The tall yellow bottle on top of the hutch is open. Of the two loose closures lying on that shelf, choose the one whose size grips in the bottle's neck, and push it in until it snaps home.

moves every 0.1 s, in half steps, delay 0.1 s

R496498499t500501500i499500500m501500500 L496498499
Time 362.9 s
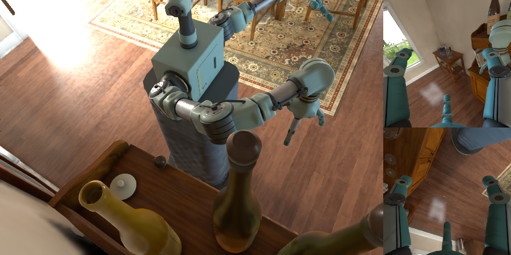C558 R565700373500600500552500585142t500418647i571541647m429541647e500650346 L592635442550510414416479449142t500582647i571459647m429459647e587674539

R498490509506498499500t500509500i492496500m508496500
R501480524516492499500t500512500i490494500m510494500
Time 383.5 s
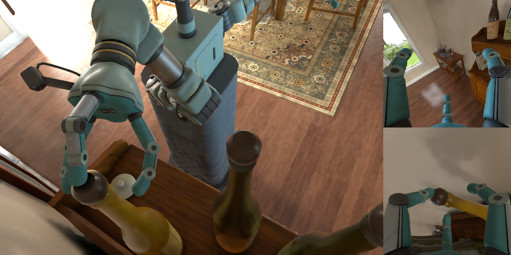C558 R462573279494520402501598520077t500465644i545526646m454526646e486626347 L592622442550510414416479449142t500582647i571459647m429459647e587662539

Rt500493502
Rt500485502
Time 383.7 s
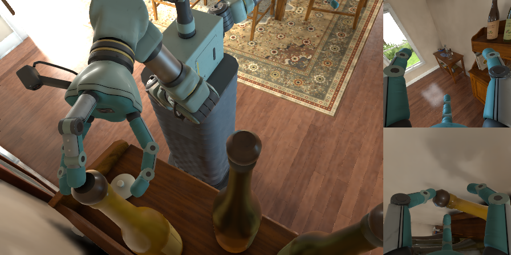C558 R462571278494521402501598521077t500465645i545526646m454526646e485624348 L592622441550510414416479449142t500582647i571459647m429459647e587662539

Rt500485501
Rt500488501
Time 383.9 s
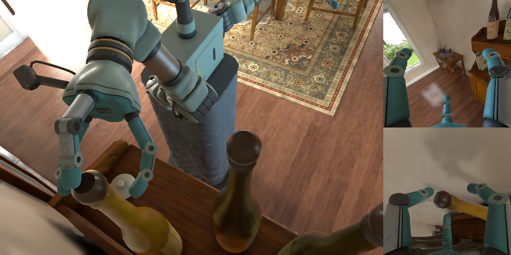C558 R461571278494521402502598521083t500456646i545526646m454526646e485624348 L592622441550510414416479449142t500582647i571459647m429459647e587662539

hold
hold
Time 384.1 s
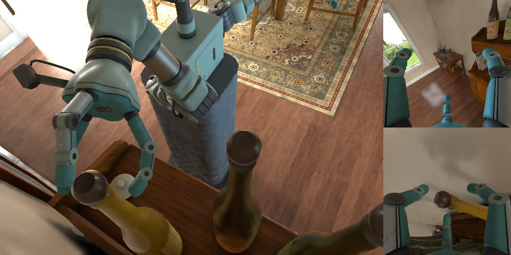C558 R461571278494521402502598521088t500449647i545526646m454526646e485624348 L592622441550510414416479449142t500582647i571459647m429459647e587662539

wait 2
R498498500
hold
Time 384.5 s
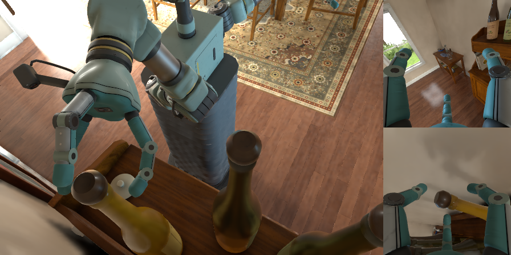C558 R462571278494521402502598521089t500448647i545526646m454526646e485624348 L592622441550510414416479449142t500582647i571459647m429459647e587662539

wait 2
R498496511t500492500i507504500m493504500
R498494521t500483500i515509500m486508500
R498492541t500476500i521512500m479512500e512498510
